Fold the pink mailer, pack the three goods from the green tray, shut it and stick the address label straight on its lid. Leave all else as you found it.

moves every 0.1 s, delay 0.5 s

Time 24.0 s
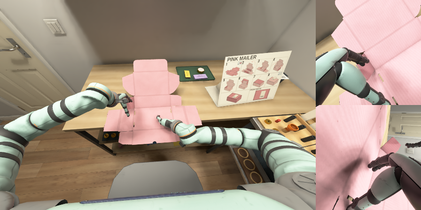C553 R513638322512571569403495522081t513489603i518586605m503589605e602596279 L462611325529595491509488401081t513511603i518414605m504410605e387579271 E496549

R501478499t507506501i501493501e497492480 L500476498e499470499
R500472497t497498499i498509499e497489483 L500472498e499469499
R500474497501500500500t491492498i497514498e497488486 L500475498e500472499
R500479499t490492498i497513497e497486489 L500479499e501476498
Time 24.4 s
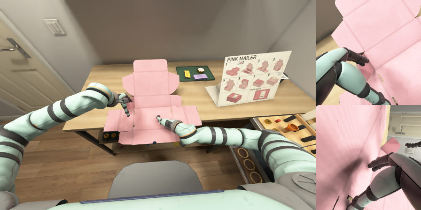C553 R513638323512571569403495522081t514490604i518585605m503589605e602597279 L462610325529595491509488401081t513511603i518414605m504410605e387579271 E496549

R500481500t493494498i498507498e496485490 L500480500e501477498
R500479500e496485490 L500480500e501476498
R501479499e496486489 L500480500e500476498
R501481498e496487489 L500481499e501477498
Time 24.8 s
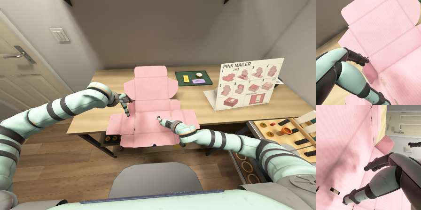C552 R513638325513572568403496522072t523498606i521576607m503589605e601603273 L462609328529595491509488401081t513511603i518414605m504410605e385575273 E496549

R500485499e495488488 L500485498e501480498
R500492499e494493489 L500492499e501487498
Re496500492
hold
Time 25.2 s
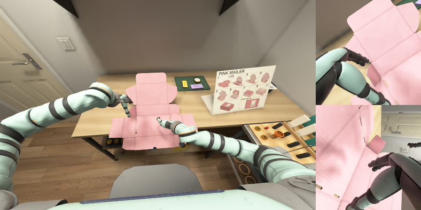C551 R512639328512571569403495522081t513490603i518589604m503589605e599606271 L462610331529595491509488401081t513511603i518414605m504410605e386574276 E496549

R500499499499500500500
hold
hold
R494503503494505503500 L494515481510500503500
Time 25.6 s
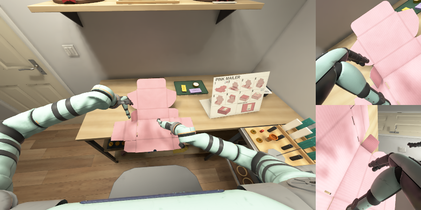C550 R512642330513571569403496522081t513490603i518589604m503589605e597610268 L462613333529595491509488401081t513511603i518414605m504410605e386574277 E496549

R488508506488509506500 L488531465521500506500
R485510506486510507500 L487535459525501506500
R485510507486510507500 L490535460525503505500
R486510508486510506500 L498533463524506504500
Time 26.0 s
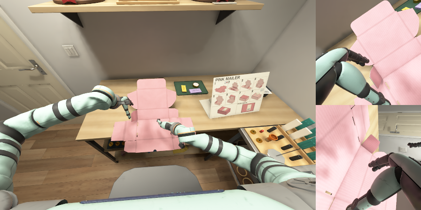C550 R512642330513572568403496522081t513490603i518589604m503589605e597610267 L461613333529595491509488401081t513511603i518414605m504410605e386574276 E496549

R487510508486510506500 L509529467523510502500e499523457
R488510509486511507500 L520525472522515501500e503517470
R489511508486510507500 L528522475521519500500e506515480
R490511507488508506500 L533521476520521499500e509515488
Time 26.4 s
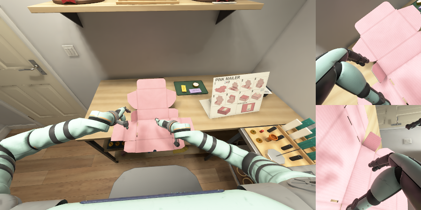C550 R508646332514582555406493534081t513490603i518589604m503589605e590613269 L457624322522597514509513401081t513511603i518414605m504410606e381584262 E496549

R491512506491507505500 L535520476520523499500e511515496
R494514505494505503500 L535521475519524499500e512514502
R497514503497503502500 L533522476517522499500e515514507
R499514502499501501500 L526524483512516500500
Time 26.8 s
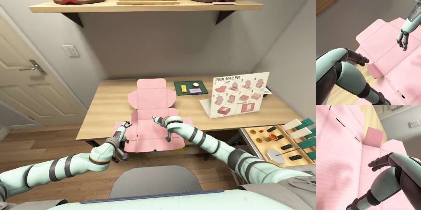C550 R502652335513593534413494550081t513490603i518589604m503589605e580616273 L461637310522587544494546411081t513511603i518414605m504410606e381595244 E496549

R501516502 L519526491506510500500
R501516502500500500500 L514528498502505500500
R501514502 L510527501
R501509501 L506516500
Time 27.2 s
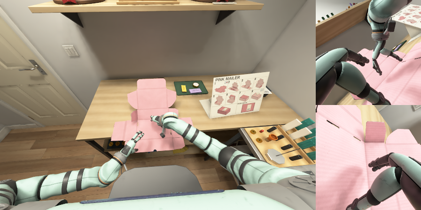C550 R498658338509598518420497559081t513490603i518589604m503589605e573616275 L476646300539571558468570436081t513511603i518414605m504410606e386602241 E496549

hold
Rt501504502m501501501
hold
Rt502505502i501500500m502501501
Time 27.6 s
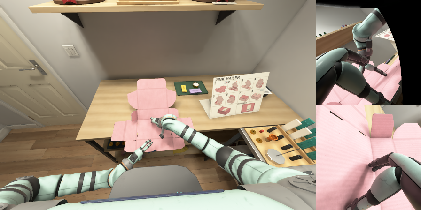C550 R497666339508598516420497560081t513489603i518589604m503589605e571616275 L485658296549564559459577451081t513511603i518414605m504410606e393608245 E496549

hold
Rt502505502 L500499502
L500499503
Rt502505502
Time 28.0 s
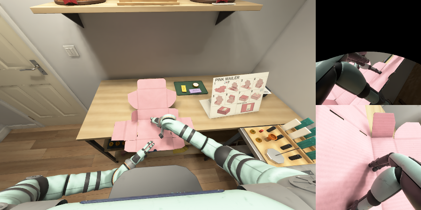C550 R497667340509598516420497561081t511487602i517589604m502589605e570616277 L487662297549564559459577451081t513511603i518414605m504410606e397610246 E496549

Rt503506502m502501501
hold
hold
Rt503507502 L499505507
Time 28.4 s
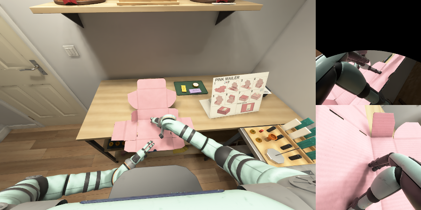C550 R497666340509598517421497561081t512488603i518589604m503590605e570616277 L486662297549564559459577451081t513511603i518414605m504410606e396610246 E496549

L497509513
L498500514
Rt503508503m502500500 L500488512500500500500
L500480509
Rt503509503 L500475508499500502500
L501473511497500503500e489488507
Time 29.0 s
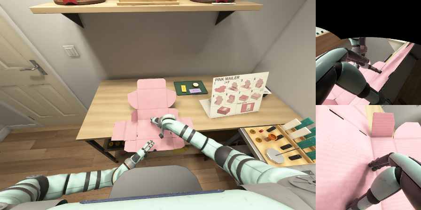C550 R497666340509598517421497561081t512488603i518589604m503590606e570616277 L486663298549564559459577451081t513511603i518414605m504410606e397610247 E496549

L502475515495500505500t497496501e490487511
L502478520492500507500t496494502e493487516
Rt503509503 L503482524490500509500t495493502e496484525
L503487526489500510500t494492502e499481534
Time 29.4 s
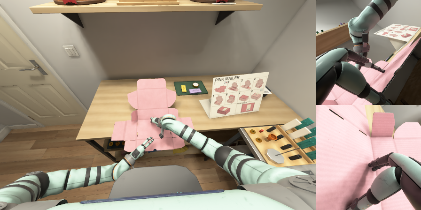C550 R497666340509598516421497561081t512488603i518589604m503590605e570616277 L485660303549564559459576450081t514513603i518414605m504410606e395609249 E496549

L503491528489500510500e503478539
Rt504509503 L501494530490498508500t495492502e506479537
Rt504510503i500499501m502499501 L499496532492495507500t495493502e508482531
L495500533494490505500e510491521
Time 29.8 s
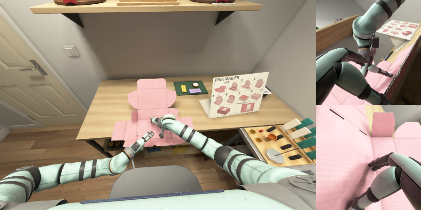C550 R497666341509598516421497561081t512488603i518590604m503590605e570616277 L485650308544573553454569444081t516515602i518414605m504410606e391604253 E496549

L492504532496486504500
Ri499499501 L490508530497484503500
L490509525497485502500
Rm501498501 L497501506500497501500i500497499
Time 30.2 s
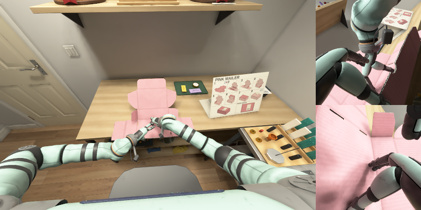C550 R497666340509598517421497561081t512489603i518590604m503590605e570616277 L486647318533585540447552433081t513511603i518414605m504410606e392595268 E496549

Rt503510503 L506493486503511500500t494497500
Rt503511503 L509491476504517498500t495498500e488489498
L509493472504517497500
L507499467506513495500t499499500
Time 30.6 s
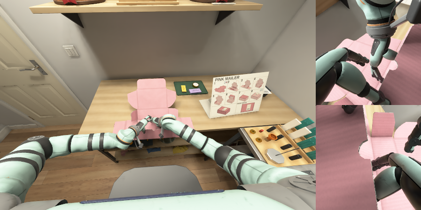C550 R497666340509598516420497561081t513489603i518590604m504591605e570616277 L482649331521590539459544420081t514509604i518414605m504410606e396595274 E496549

Ri501501500 L503504464507507494500t501500500
L494507472504499496500e491516469
Rt503512504 L485508484500491499500t503502500e493510476
L480508493496486501500t503503500
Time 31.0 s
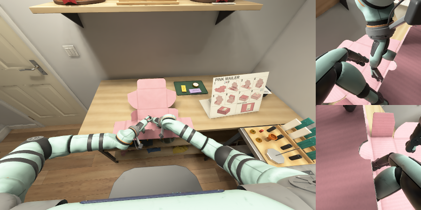C550 R497666340509598516420497560081t513488603i517588605m503590605e570616277 L483647327524589539453546424081t510508604i518413605m504410606e395593273 E496549

Rm502497501 L477508498494485502500
Rt504512503m502497500 L476508499494484503500
L475507499494483504500
Ri500501500 L475507498493484504500e498504487
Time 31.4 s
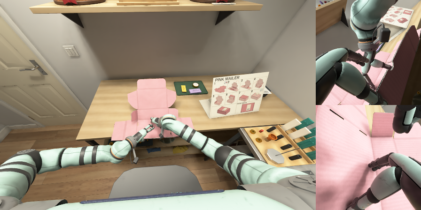C550 R497666340509598516420497560081t513488603i518589604m503590605e570616277 L484648314533584543449554433081t509508604i518413605m504410606e391598262 E496549

L475507498493485503500e497502488
Rt504513504 L470503502496488502500e491495489
L467499504498493502500e485487492
Rt503514504m501497502 L479498504498497501500e489489496
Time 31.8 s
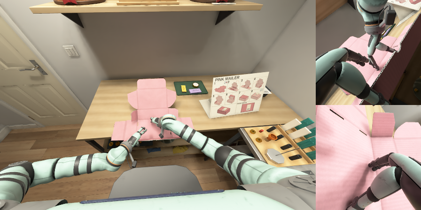C550 R497666340509598516420497561081t513489603i518589604m504590605e570616277 L474652311521588543465548420081t512510603i518413605m504410606e389601254 E496549

Ri501501500 Le497496499
L500500502
hold
Rt504513503m502496501 L500499503
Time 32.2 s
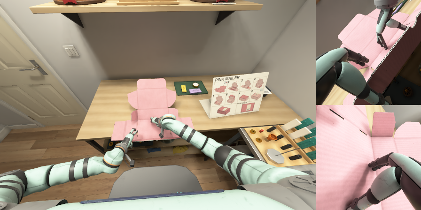C550 R497666340509598516420498561081t513488603i518589604m504590605e570616277 L461655310509592538482539410081t512510603i518413605m504410606e386601248 E496549

L495499512500499500500
L492498521500498500500
L495493526500498500500
L500488527500497500500e503496518
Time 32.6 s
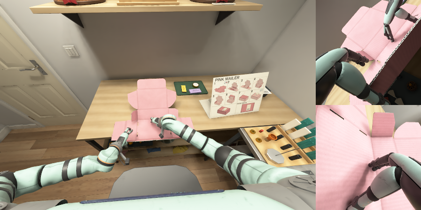C550 R497666340509598516420497561081t513490603i518589604m503590605e570616277 L455655311507593537484537409081t512510603i518413605m504410606e383598247 E496549

Ri500499500 L506486527500497500500e507499520
Rm501496501 L513486525500497501500t501499500e512504519
L519488521500496501500e518509518
L523492516500495500500e522514515
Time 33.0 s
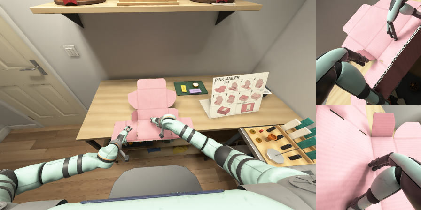C550 R497666340509598516420497561081t513489603i518590604m503590605e570616277 L453655315506593537485538408081t512511603i518413605m504410606e383597249 E496549

Rt504515504i499500500 L526496510500493500500t502498501e527520510
Rm502496501 L528498504500490500500e533525504
L527502498500488500500e537529497
Ri500499500 L522503494500488500500t503498501e533526493
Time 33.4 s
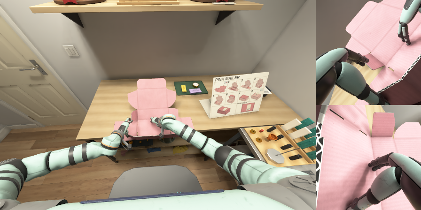C550 R497666340509598516420497561081t513489603i518589604m503590605e570616277 L455649326504593537489538408081t512512603i518413605m504410606e386597257 E496549

L503492499500497500500t503499500
L484480505500507500500
Rm501495501 L472475504502508500500t502501499
L467477498504503499500t500502500e465476491
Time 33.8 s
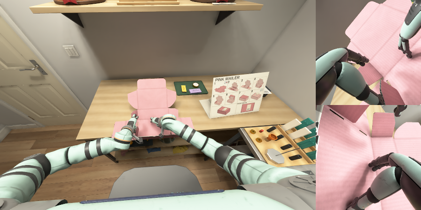C550 R497666340509598516420497560081t513489603i518589604m503590605e570616277 L466647331500593538499538407081t511511603i518413605m504410606e398605262 E496549

Rm501495501 L463487491507496498500t499502500e470485478
Ri500501500m501495501 L460498486510491497500t498501500e477495465
L460506483512489497500e482499461
Rt503514503i501500500 L462510482513489498500e487501462
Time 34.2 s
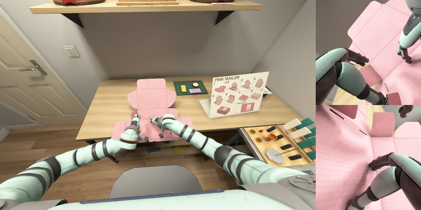C550 R496666340509598516420497561081t513490603i517589604m504591605e569616277 L467644330499593538503538407081t514509604i518413605m504410606e400607261 E496549

L467514483515490498500e494504464
Rt504514503 L473518484516492499500e500507468
Ri500498500m501494501 L479521483516494500500e505510472
Rt504515503i500497501 L482524483517495500500e509513476
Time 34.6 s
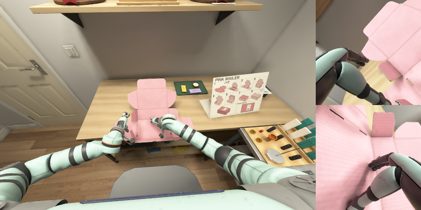C550 R497666340509598516420497560081t513489603i517589604m504590605e570616277 L451638327500588547507547412081t513511603i518413605m504410606e387600252 E496549

Ri500495501 L485525485516496500500e512515481
Ri500494502m502494502 L487526488513497500500e515515486
Ri500492503 L492528495508498500500e516515495
Ri500491503 L496527502
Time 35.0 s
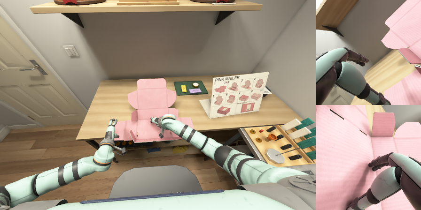C550 R497666340509598516420498561081t512489603i518589604m503590605e570616277 L436643319494576565520564426081t513511603i518412605m504410606e384601237 E496549

Rt504516504i500491502 L499517504
Ri500491502
hold
Ri500491502
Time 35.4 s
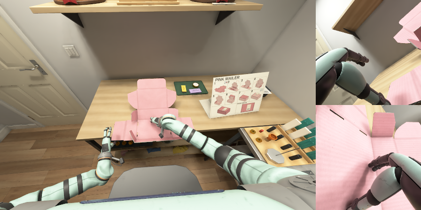C550 R497666340509598516420498560081t512489603i518588604m503590605e570616277 L429654313490559580524580444081t513511603i518412605m504410606e389607228 E496549

Rt505516504 L500500502
Ri500490502 L500506506
Rt505517504m502496500 L500510511
L499505514
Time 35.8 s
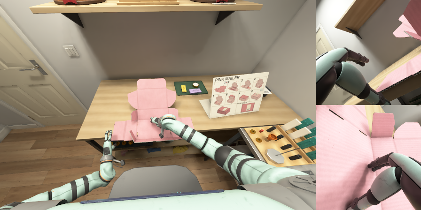C550 R497666340509598517420497560081t513489603i518586605m503589606e570616277 L428661313489557582524581447081t513511603i518412605m504410606e393610229 E496549

Ri500489502m501496500 L499496514500500500500
L500487509
Rm500498501 L501480504500500498500
L499481503501501493500
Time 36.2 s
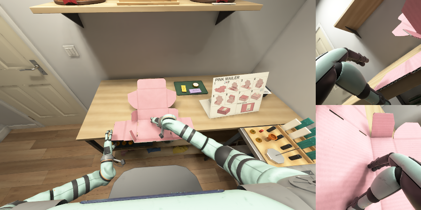C550 R497666340508598517420497560081t513489603i518585605m504589606e570616277 L428663314489557582524581447081t513511603i518412605m504410606e393611230 E496549

Ri500489502m500499501 L497484504501502489500
Rm500499500 L499482506497504486500e483484503
Rm499500500 L501479509494507486500
L503478510491508488500t501498501
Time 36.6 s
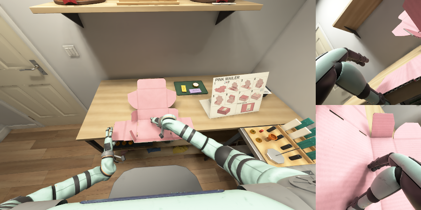C550 R497666340508598517420497560081t512489603i517585605m504587605e570616277 L427660318490557582525581447081t513511603i518412605m504410606e394611232 E496549

L507477511489508490500t501496501
Ri501489502m500501500 L511478512487507492500t501495502
Ri502489502 L514479513485506494500t501494502e487477519
L518481513484505498500t501493503e491481524
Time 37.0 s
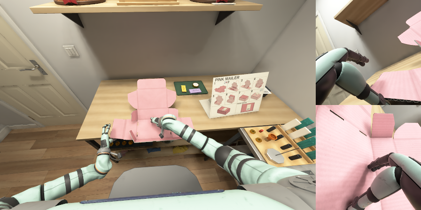C550 R497666340508598517420497560081t512490603i517585605m504588606e570616277 L427652320504559580536574443081t512513602i518412605m504410606e388606232 E496549

Rt506514503m500501500 L522483513484504502500e497486528
L524485513483504504500t502493503
Ri503490502 L526486513483504505500t503492503
Rt505512503 L530489511484505507500
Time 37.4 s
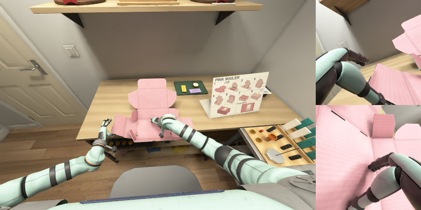C550 R497666341509598516420497560081t512490604i516585605m503588606e570616277 L431644323522571567539557428081t512514602i518412605m504410606e379595236 E496549

Rt505511503 L532491510484507508500
Rt505510502i504491502 L534494511485508508500t504492503e519497541
Rt505508502 L536496510487508509500
L538498510488508510500t504493502
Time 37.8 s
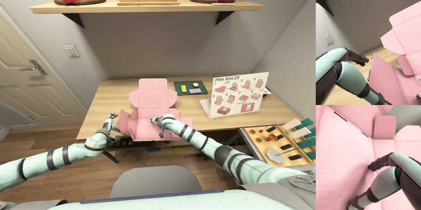C550 R497666341509598516421497561081t513492604i516583606m503589606e570616277 L440638327524585547533538414081t511512603i518412605m504410606e377589247 E496549

Rt506505501 L539501509489507511500
Rt506504501 L539504508492504510500e539509533
Rt506502500 L536506506495502508500i501498500e538509526
Rt506501500i503493501 L523503505498501505500t500494502
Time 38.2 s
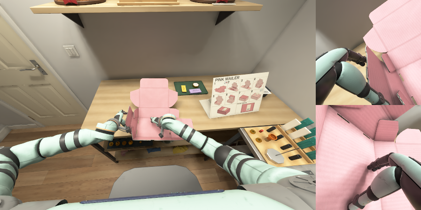C550 R497666341509598516421497561079t512494605i517582606m503589606e570616277 L453635330517595524520521404081t512510603i518412605m504410606e383588263 E496549

Rt506500500i503494501 L509500504t500494502i501498499
Rt506500500i502494501
Rt505499500
Rt505498500i502495501 Li501499500
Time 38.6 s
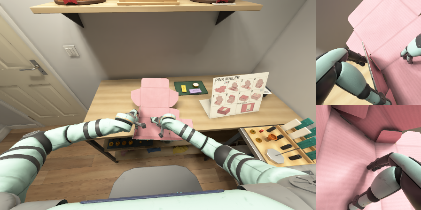C550 R497666341509598516421497561078t512495605i518582606m503589606e570616277 L469636332505599510510510401081t515511603i517412605m504410606e397591278 E496549

Rt506497500 Lt502492503
Rt506497499 Lt502491503
Rt506496499 L502500503i500501500
Rt506495499i502496501
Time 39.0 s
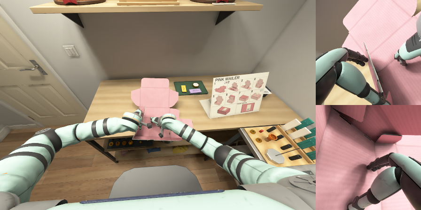C550 R497666341509598516421497561079t513494604i518581606m503589606e570616277 L472637332502600509509509401081t513512603i518410604m504410606e403593281 E496549

Rt506494498 Lt502490503
Ri502497500 L499499504500501500500
Rt505495498 L487497511500504498500
Rt505496498 L473495518500507495500i500501501
Rt504496499i501496501 L463493517503505493500
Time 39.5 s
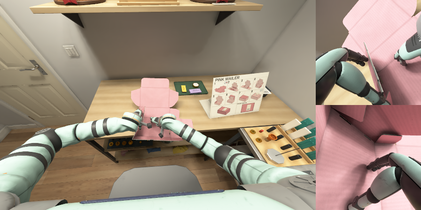C550 R496666341509598516420497561079t513494604i518581606m503589606e570616277 L472637332502600509509509401081t513512603i518410604m504410606e403593281 E496549

Rt504496499i501495501 L460491510506500491500t501494502
Rt504497499 L459486504509496490500t501498500e465483470
Ri501495501 L459481501510493490500t501500500
Ri501494502 L461475501510492491500t500504499
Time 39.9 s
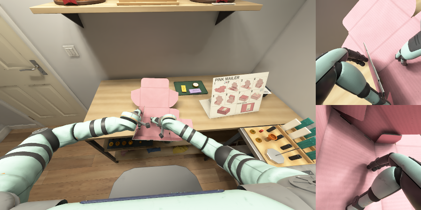C550 R496666341508598517420496560081t514490603i518583606m503589606e570616277 L470636333504599509506509401081t513513602i518410604m504410606e399590280 E496549

R505506498t505498499 L465472502509494493500t499506498
R507488498t504498499i501495501 L483478503505508501500t499507498
R512467498498501500500i501495500 L503485504502523510500
R523457499493504506500t498501501i500505499 L512487504500529514500
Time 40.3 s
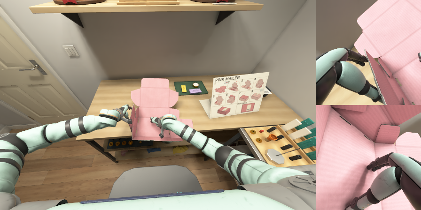C550 R496666340507598517420496560081t514488603i518581606m503589606e571616276 L453632338517597518506517402080t514503605i518411604m504410606e384582269 E496549

R534462498487506512500t496502501i500511497 L514488502499530515500
R544469497482509517500t496503501i499511497 L519489501499530514500e507464525
R550474497479511520500 L526492501498530514500
R549479499478513520500 L540497502497529513500
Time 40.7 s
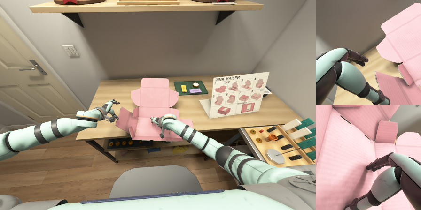C550 R498664340508598516420497560081t517487602i518578607m503589606e572616276 L440622338524593529509528404081t513508604i518411604m504410606e374572258 E496549

R545483502477514519500t499500500 L553502503497528512500
R538491504477516518500 L556507503496526511500
R530498506478518516500 L553513502496522510500
R524503508479520514500 L540525499498515507500
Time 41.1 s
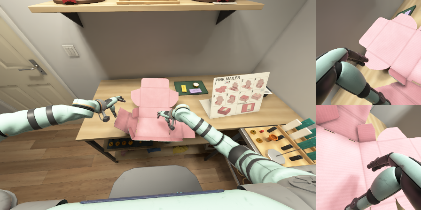C550 R511648339493600498427496568081t514489603i518586605m503589606e585612275 L445617339514597520461524411081t513511603i518411604m504410606e375558266 E496549

R521506510479521513500 L526536497499508503500
R519507511479521513500 L515545496500503501500
R518506512479521512500 L510550496
R518506512479522512500 L509552496
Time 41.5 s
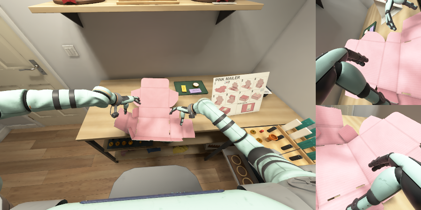C550 R528642339462588471444503583081t513489603i518589604m503589606e599607272 L465619341503599511425509435081t513511603i518411604m504410606e388550285 E496549

R520506514480522512500 L508550497
R521506515480521512500 L506541498
R519507514480520512500 L503531499
R512509513483517510500 L500524500
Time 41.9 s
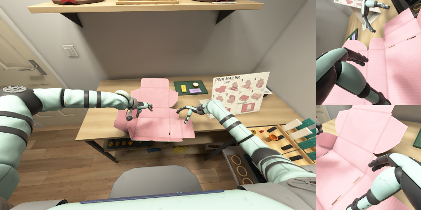C550 R537644343435565461469524592081t513489603i518589604m503589606e600606271 L478634341497600508415502447081t513511603i518411604m504410606e401559295 E496549

R503512513487513507500 L499521500
R491516512493508504500 L498519500
R481518510 L498517501
R477512506500501499500 L499511500
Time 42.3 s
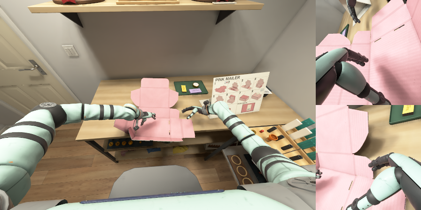C550 R546646351413539469492550586081t513489603i518589604m503589606e600605272 L482656340497600508415502448081t513511603i518411604m504410606e408575294 E496549

R476504503
R477501502 Lt500497501
R479500502 Lm500498501
R487499502 Lt501496501
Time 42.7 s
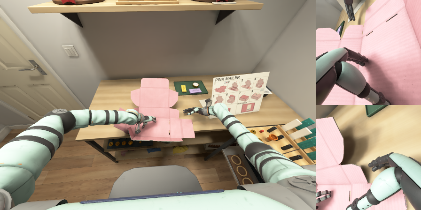C550 R547652357404522481501567575081t513489603i518589604m503589606e595606277 L483666341497600509415502447081t513511603i518411604m504410605e412582293 E496549

R495499502 Lm500497501
Lt501495502
Lt501494502
Lm500496501
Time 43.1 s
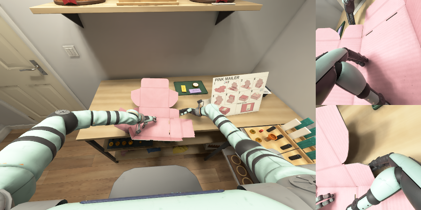C550 R537655360404523482502567575081t513489603i518589604m503589606e589608281 L483666342498600510415504447081t512513602i518411604m503412605e413583295 E496549

Lt501494502
Lt501493502
R499500502 Lm499496501
Lt501493502
Lt501492502m499496501
